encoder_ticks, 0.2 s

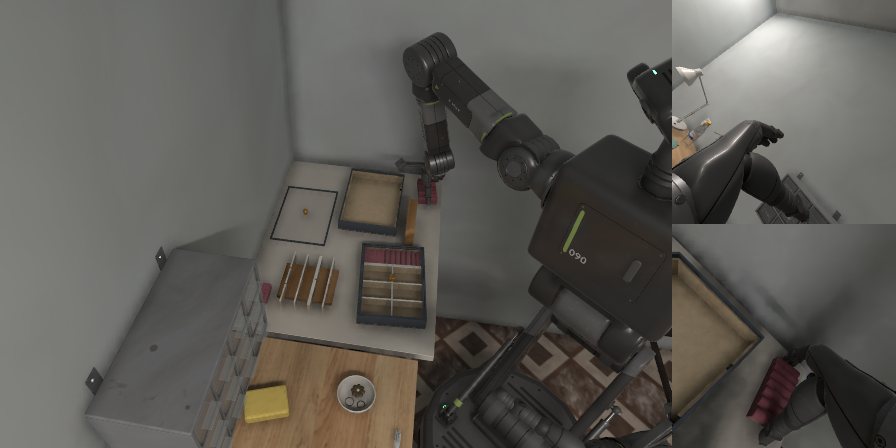R joints 10 108 -112 117 -159 38 16, -136 -589 21, -6 5 -100, -66 -75 0, 96, tips 15 -12 123, 23 104 125, 6 106 125, -10 40 66, -21 39 60. L joints 30 18 -10 121 38 -33 76, 510 96 480, 37 -92 15, -84 -40 -36, 96, tips 15 12 123, 21 -106 124, 4 -106 125, -13 -107 122, -28 -104 102. Torso joints 349. Camera 807 170 1075, -42 -55 -72, -79 61 0
2157,3281,776,3376,238,2483,2228,96,15,-12,123,23,104,125,6,106,125,-10,40,66,-21,39,60,2385,2252,1936,3424,2484,1670,2916,96,15,12,123,21,-106,124,4,-106,125,-13,-107,122,-28,-104,102,349

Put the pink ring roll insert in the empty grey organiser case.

2158,3276,775,3372,239,2485,2230,95,15,-11,123,23,100,126,6,101,125,-10,40,66,-21,39,60,2384,2251,1936,3425,2483,1670,2916,96,15,12,123,21,-106,124,4,-106,125,-13,-107,122,-28,-104,102,349
